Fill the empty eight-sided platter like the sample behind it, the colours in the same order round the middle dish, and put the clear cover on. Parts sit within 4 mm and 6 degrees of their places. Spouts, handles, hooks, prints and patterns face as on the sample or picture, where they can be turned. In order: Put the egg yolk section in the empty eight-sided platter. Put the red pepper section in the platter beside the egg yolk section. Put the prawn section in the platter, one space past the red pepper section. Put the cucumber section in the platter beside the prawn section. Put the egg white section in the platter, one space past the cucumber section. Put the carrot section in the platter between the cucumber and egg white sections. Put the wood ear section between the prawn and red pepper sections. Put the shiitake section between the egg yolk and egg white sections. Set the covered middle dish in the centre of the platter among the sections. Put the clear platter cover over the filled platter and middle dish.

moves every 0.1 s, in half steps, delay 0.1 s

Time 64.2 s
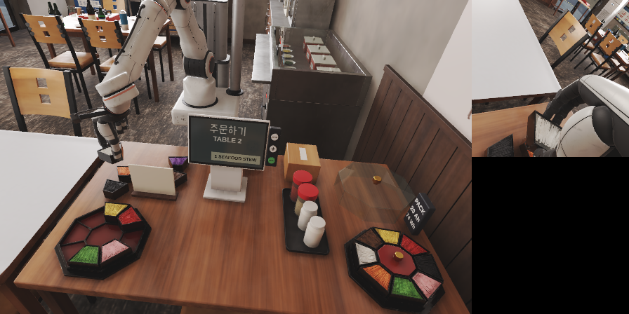C537 R401640441501600501433500574050t521530677i534601678m509602678r486561579l469560572e451532509

R479520404499462502500
R479528404497462500500
R479530402496462502500
R479530402496462502500
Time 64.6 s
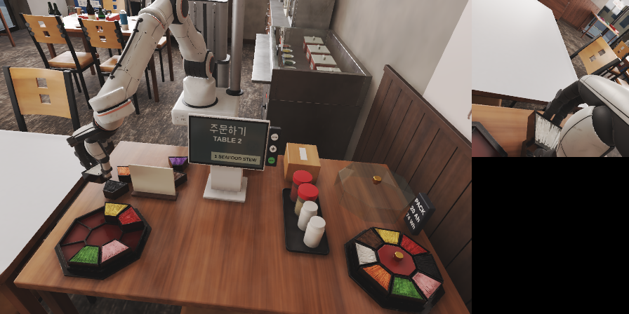C537 R397646420500600502415500552050t521530677i534601678m509602678r486561579l469560572e450541498

R478530403496462502500
R476532405494462501500t503520496m499490497
R478534406496462499500
R480538413497466500500
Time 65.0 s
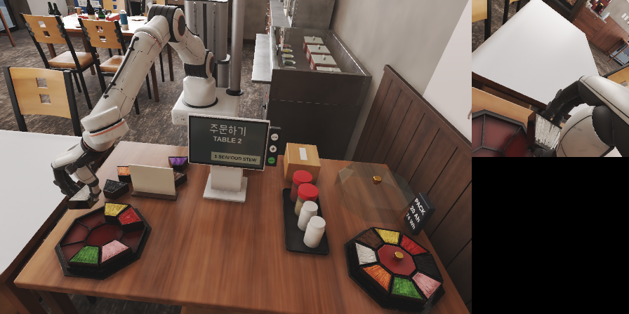C537 R392652402501600501405500530050t522530677i534601678m509602678r486561579l469560572e448550491

R484540425496470502500
R489534452494480501500
R492522474494490501500
R496510489496496502500
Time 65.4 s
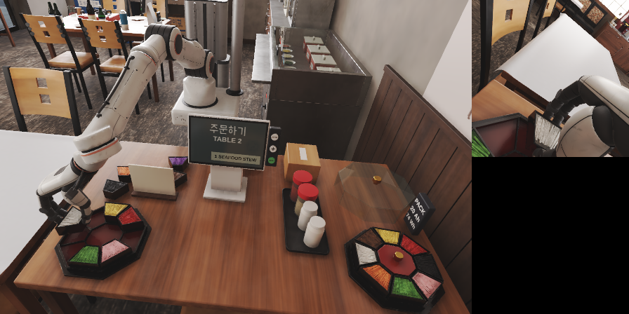C537 R389659388501600501401500513050t522530677i534601678m509601678r486561579l469560572e446562483

hold
hold
hold
R502504501498498499500
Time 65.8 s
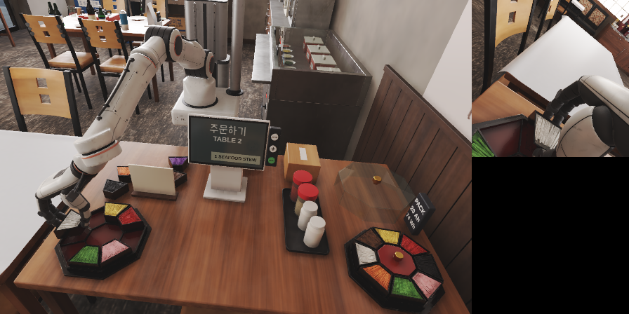C537 R389660387500600500401500512050t522530677i534601678m509601678r486561579l469560572e446563483

R502510501
R500518503500498500500
R500522503
R502522501
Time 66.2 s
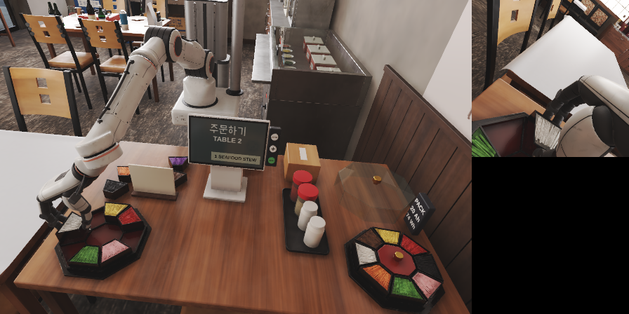C537 R389665387500600500401500510050t522530677i534601678m509601678r486561579l469560572e446564482

R502518501
R500512503
R499506502
R499502502t501520496
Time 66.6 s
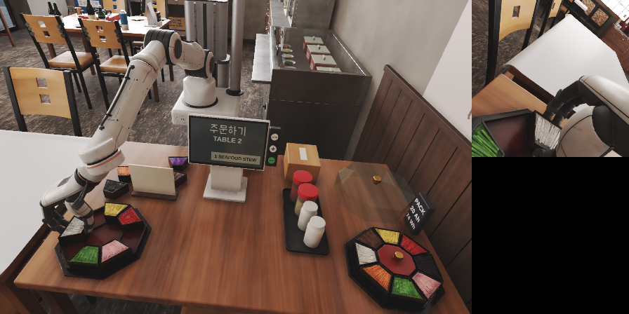C537 R389668387500600500400500510050t522530677i534601678m509601678r486561579l469560572e446565482

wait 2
Rt501510498i499495499m500495499
R502498501t501500500i500499500m500499500
R502496501t500499500i500501500m500501500
R502492501t500499500i500502500m500502500
R500482503t500499500i500502500m500503500
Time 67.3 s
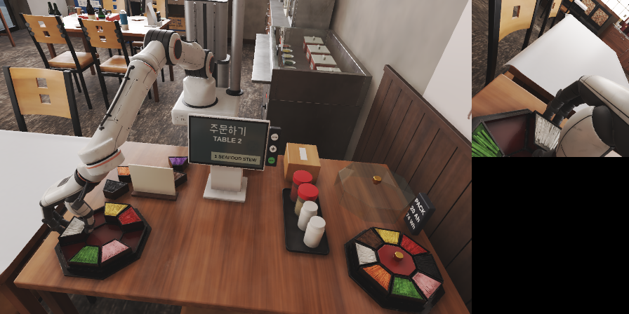C537 R389668387500600500401500510054t522527677i534603678m509603678r486561579l469560572e446565482

R500472503t500498500i500503500m500503500
R500462510500504500500t500492500i500508500m500508500r500500504l501498504
R503456520500510500500t500488500i500513500m500513500r500498505l500498504
R508464536500520500500t500484500i500517500m500516500r500497510l501497508
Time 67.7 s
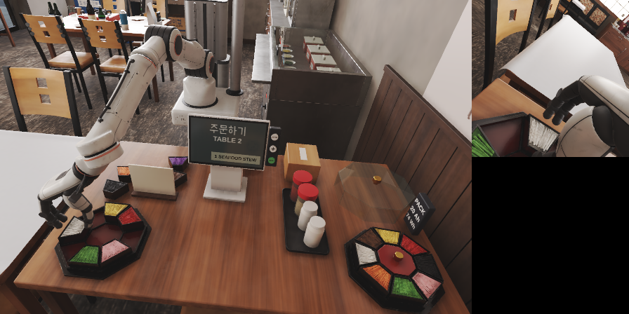C537 R389661388500600500401500512065t522523677i534609678m509609678r486560582l469558574e446563483

R512476551501528498500t500483500i500517500m500517500l500499505
R513486562503534500500i500512500r499500505l501500505
R514488565502536501500r500500503l501500502
R515490566502538501500r500500503l501500502
